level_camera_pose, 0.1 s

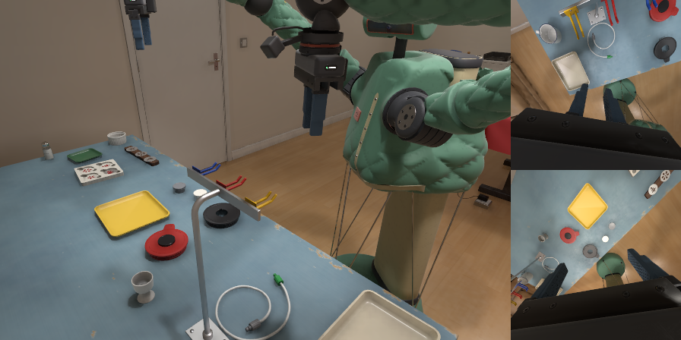R -314 89 975, 0 100 0, -12 0 99, 110. L 100 187 546, -1 100 0, -17 0 99, 29. Camera 643, 0 45 89, 100 1 0
R421522494500600500488500599110 L525547386499600500483500599029

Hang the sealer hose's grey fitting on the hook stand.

R422522494500600500488500599110 L525560388497600500477500597029
